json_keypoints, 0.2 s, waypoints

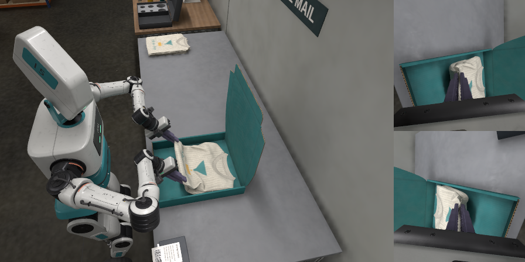R 460 -129 125, 58 0 -81, -81 0 -58, 7. L 462 114 126, 58 0 -81, 81 -1 58, 7. Base. Camera 387 -763 1181, 14 65 -75, 98 -20 1
{"right": {"points": [389.9, -128.5, 222.3, 471.0, -129.0, 132.8, 448.9, -128.9, 116.9]}, "left": {"points": [392.1, 114.5, 223.3, 472.9, 113.9, 133.6, 451.4, 114.2, 118.1]}, "base": [0.0, 0.0, 0.000]}

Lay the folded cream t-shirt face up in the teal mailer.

{"right": {"points": [377.6, -128.0, 205.3, 456.3, -128.8, 113.8, 433.5, -128.8, 98.3]}, "left": {"points": [379.8, 115.0, 206.4, 458.0, 114.1, 114.4, 436.2, 114.4, 99.6]}}
